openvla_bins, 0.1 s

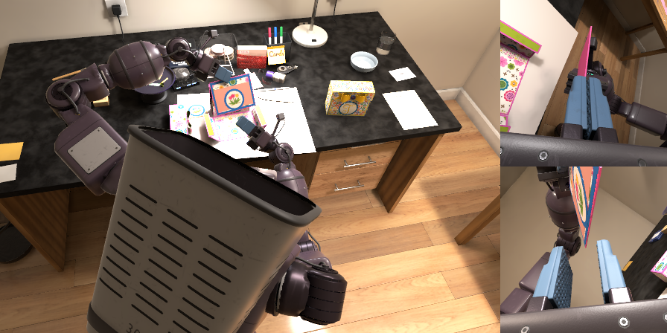R -27 -147 1274, -77 -61 -20, -13 -16 98, 28. L -76 -290 1237, 83 38 40, 34 23 -91, 1. Camera 1843, 4 -60 -80

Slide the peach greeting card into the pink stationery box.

129 122 135 135 150 125 76 129 122 133 145 126 134 1
